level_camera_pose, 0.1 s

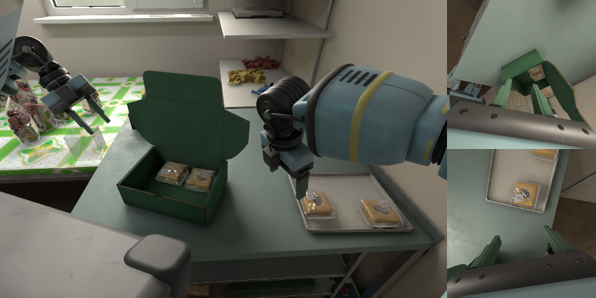R 143 371 370, 20 97 9, 43 0 -90, 87. L -343 312 523, 54 82 -18, 74 -37 56, 40. Base. Camera 503, 0 61 80, 100 1 0
R536593342520597509543500410087 L414578381554582482574463556040 B500500500

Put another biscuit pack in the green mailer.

R548595344524597505524500403087
